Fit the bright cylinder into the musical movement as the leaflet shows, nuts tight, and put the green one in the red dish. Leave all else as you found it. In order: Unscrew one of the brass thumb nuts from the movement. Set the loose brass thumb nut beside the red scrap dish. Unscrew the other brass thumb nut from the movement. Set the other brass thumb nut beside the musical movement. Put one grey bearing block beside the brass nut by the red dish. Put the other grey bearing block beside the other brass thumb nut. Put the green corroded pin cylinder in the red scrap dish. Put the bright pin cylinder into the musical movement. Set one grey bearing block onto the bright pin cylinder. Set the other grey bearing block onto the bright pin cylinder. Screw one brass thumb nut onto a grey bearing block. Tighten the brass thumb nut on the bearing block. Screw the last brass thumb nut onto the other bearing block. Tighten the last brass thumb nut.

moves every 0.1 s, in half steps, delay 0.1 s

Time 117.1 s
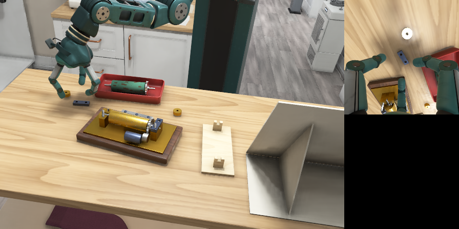C536 R435628452500600500587500550060t500453652i529517640m471517640e501581503

Rt500511486i497498498m503498498
Rt500511489i497499500m502499500
Rt500509496i497498499m503498499
Rt500507501i488493493m512493493
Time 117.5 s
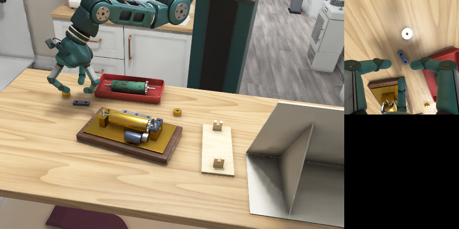C536 R435628452500600500587500550043t500469638i525514636m475514637e501581503

Rt500496503i499500500m501500500
Rt500498498
Rt500501497
hold
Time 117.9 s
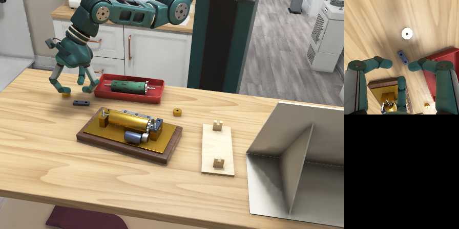C536 R435628452500600500587500550038t500470638i523513636m477513636e501581503

R500504500
R500510500
R501514502
R500516500
